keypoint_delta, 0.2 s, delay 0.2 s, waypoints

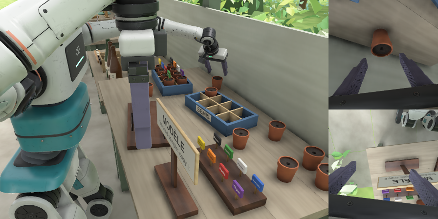R -43 239 396, 0 100 0, -8 0 100, 128. L 269 463 1232, 32 81 49, -84 0 54, 77. Base. Camera 563, -1 49 87, 100 2 0

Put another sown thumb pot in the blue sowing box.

R500500500 L501535499533500479466500522 B500500500
